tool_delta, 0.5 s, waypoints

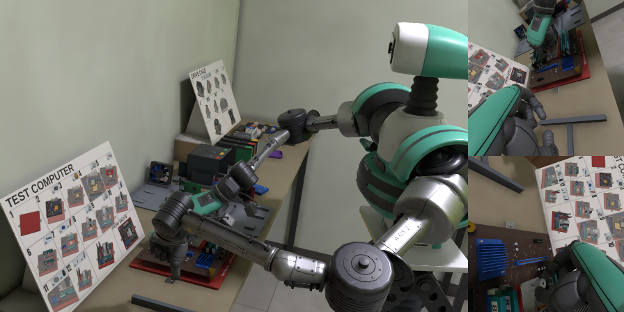R -49 672 1154, -19 94 28, -88 -4 -47, 3, tips 16 34 124, 16 60 125, 6 45 63, -10 43 56, -22 42 51. L -68 598 865, 0 100 0, 15 0 -99, 8, tips 18 -30 107, 18 -64 108, 7 -44 74, -10 -41 66, -22 -39 60. Base. Camera 1565, 3 35 94, 100 -10 0

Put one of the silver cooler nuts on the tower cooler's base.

R503499507499501499497t501508498i501492497m500500500r500499500l500500500 L500500500500500500499t501500499i500500500m500500500l500499500 B500500500
